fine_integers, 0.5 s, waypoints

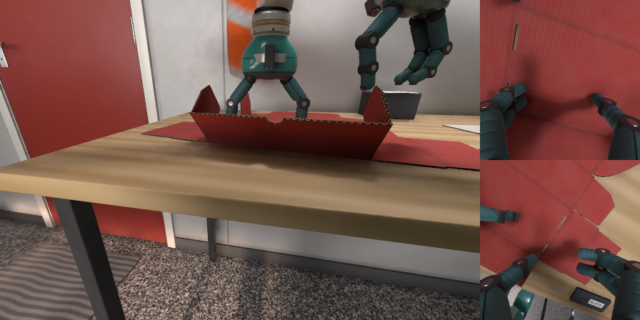R 530 -173 99, -1 5 -100, 39 -92 -5, 56, tips 0 -42 142, 12 31 132, -12 30 132. L 551 9 18, 1 0 -100, 1 -100 0, 101, tips 0 59 146, 12 -59 146, -12 -59 146. Base. Camera 177 11 98, 93 11 -35, 12 -99 0
53031,-17309,9922,-30287,-6130,-67,5580,0,-4210,14214,1152,3133,13207,-1151,3026,13159,55148,928,1832,-31404,-145,-215,10062,0,5852,14563,1152,-5903,14635,-1151,-5936,14601,0,0,0

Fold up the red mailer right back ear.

60994,-23246,3386,-29863,-507,206,3824,0,-3099,13575,1152,2391,12961,-1152,2327,12979,55129,1033,558,-31486,-176,-89,8589,0,5736,14619,1151,-5603,14735,-1151,-5670,14689,0,-5,2
